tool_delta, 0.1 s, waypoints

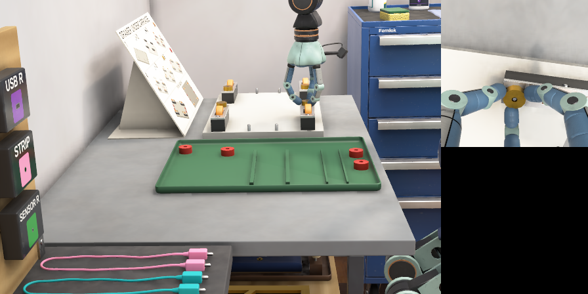R 200 411 1804, 0 100 1, -46 1 -89, 23, tips 0 -20 146, 15 13 145, -19 6 146. Base. Camera 1238, -1 28 96, 100 4 0

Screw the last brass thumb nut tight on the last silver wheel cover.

R500500499500500501502t500498500i502499500m500502500 B501500500
